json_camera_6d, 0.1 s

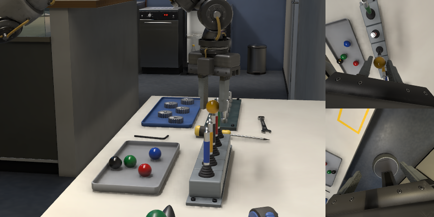R -399 -45 969, 1 97 24, -82 14 -55, 110. L 117 -8 1249, 1 97 24, 80 13 -58, 40. Camera 456, -1 -97 -24
{"right": {"position": [-0.399, -0.045, 0.969], "rotation": [0.570, 0.191, -0.799, -0.821, 0.143, -0.552], "gripper": 0.110}, "left": {"position": [0.117, -0.008, 1.249], "rotation": [0.597, -0.200, 0.777, 0.802, 0.134, -0.582], "gripper": 0.040}}

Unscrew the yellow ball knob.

{"right": {"position": [-0.399, -0.045, 0.969], "rotation": [0.570, 0.191, -0.799, -0.821, 0.144, -0.552], "gripper": 0.110}, "left": {"position": [0.116, -0.008, 1.249], "rotation": [0.690, -0.182, 0.700, 0.724, 0.157, -0.672], "gripper": 0.000}}
